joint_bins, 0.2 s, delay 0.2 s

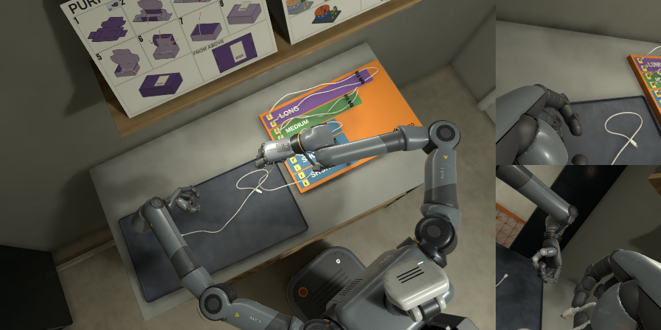R joints 67 68 -63 118 81 -25 11, 589 -8 257, 21 40 -89, 47 76 45, 0, tips 15 38 108, 25 54 109, 6 45 64, -14 43 57. L joints 68 47 -55 42 122 -85 11, 655 232 143, -59 -62 -51, -79 34 50, 11, tips 17 -27 107, 26 -65 109, 6 -44 75, -13 -40 67. Torso joints 648. Base. Camera 286 218 1508, 25 -14 -96, -63 -77 -5

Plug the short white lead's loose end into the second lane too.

140 154 139 134 152 97 111 0 128 128 128 128 128 128 128 128 128 128 128 128 128 128 128 127 128 128 128 28 128 128 128 128 128 128 128 128 128 128 128 128 128 128 128 128
